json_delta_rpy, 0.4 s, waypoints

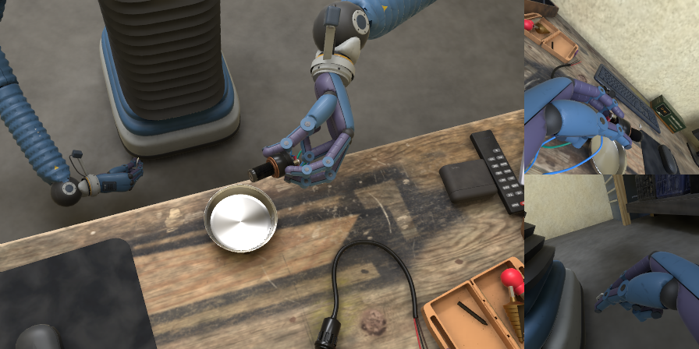R 371 -181 208, -67 55 -50, 59 80 9, 0, tips 16 38 143, 15 49 142, 6 36 76, -9 33 63. L 891 43 1024, 39 -91 -9, -89 -40 20, 27, tips 13 -24 145, 24 -64 143, 5 -69 143, -9 -36 57. Camera 1210 -129 1658, -42 19 -89, 31 95 6

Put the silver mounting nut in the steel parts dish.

{"right": {"position": {"x": -4.4, "y": 0.2, "z": 59.1}, "rotation": {"roll": 0.0, "pitch": 0.6, "yaw": -0.1}, "thumb": {"thumb_x": -1.0, "thumb_y": 3.8, "thumb_z": -0.6}, "index": {"index_x": 0.6, "index_y": -5.0, "index_z": -2.0}, "middle": {"middle_x": 0.1, "middle_y": -0.2, "middle_z": -2.2}, "ring": {"ring_x": 0.0, "ring_y": 0.0, "ring_z": 0.1}}, "left": {"position": {"x": -0.6, "y": -0.9, "z": 1.8}, "rotation": {"roll": 0.0, "pitch": 0.1, "yaw": 0.0}, "grip": 0.11, "thumb": {"thumb_x": 5.0, "thumb_y": -32.0, "thumb_z": -4.0}, "index": {"index_x": -2.3, "index_y": 14.6, "index_z": -5.1}, "middle": {"middle_x": 0.1, "middle_y": 22.0, "middle_z": -9.9}, "ring": {"ring_x": 0.0, "ring_y": -0.1, "ring_z": 0.0}}}
